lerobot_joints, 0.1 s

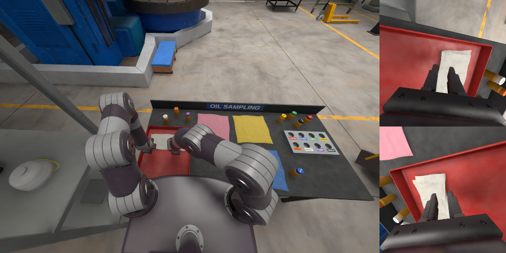R joints -50 27 71 56 -53 20 10, 381 101 87, 35 1 -94, -93 2 -35, 26. L joints 16 33 46 108 1 -28 -109, 382 285 86, 35 11 -93, 94 -5 35, 26. Torso joints 814. Base. Camera 14 5 879, 57 3 -82, 5 -100 0
{"right_j1.pos": -50.1, "right_j2.pos": 26.8, "right_j3.pos": 70.7, "right_j4.pos": 56.3, "right_j5.pos": -52.8, "right_j6.pos": 19.7, "right_j7.pos": 10.2, "right_grip.pos": 28, "left_j1.pos": 16.2, "left_j2.pos": 33.0, "left_j3.pos": 45.9, "left_j4.pos": 107.7, "left_j5.pos": 1.2, "left_j6.pos": -28.3, "left_j7.pos": -109.3, "left_grip.pos": 28, "t1.pos": 814.3, "forward.pos": 0.0, "left.pos": 0.0, "turn_left.pos": 0.0}

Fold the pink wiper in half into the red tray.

{"right_j1.pos": -49.8, "right_j2.pos": 27.1, "right_j3.pos": 68.6, "right_j4.pos": 58.1, "right_j5.pos": -50.7, "right_j6.pos": 19.8, "right_j7.pos": 7.9, "right_grip.pos": 28, "left_j1.pos": 16.3, "left_j2.pos": 32.2, "left_j3.pos": 45.3, "left_j4.pos": 108.2, "left_j5.pos": 0.9, "left_j6.pos": -26.6, "left_j7.pos": -109.1, "left_grip.pos": 28, "t1.pos": 814.2, "forward.pos": 0.0, "left.pos": 0.1, "turn_left.pos": 0.0}
